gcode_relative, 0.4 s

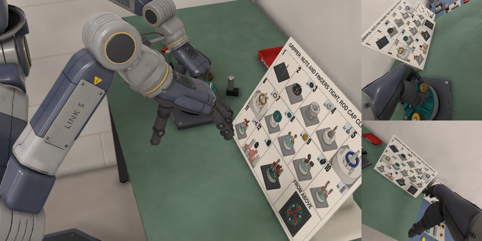R 375 -380 327, 0 0 -100, 100 0 0, 96, tips 15 -12 123, 21 106 124, 4 106 125, -13 107 122, -28 104 102. L 511 42 82, 0 -1 -100, -62 79 0, 15, tips 16 -26 124, 15 -70 125, 7 -43 64, -10 -41 57, -22 -42 52. Base. Camera 199 -973 865, 20 74 -64, 96 -28 -2

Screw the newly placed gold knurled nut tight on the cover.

T2 G91 G1 X0.0 Y-0.5 Z-0.7 A0.5 B0.3 C12.1 S17.3
T2 M100 (thumb) -1.2 2.2 0.0
T2 M100 (middle) -1.0 0.3 9.1
T2 M100 (ring) -0.8 0.4 7.1
T2 M100 (little) 1.0 2.5 6.6
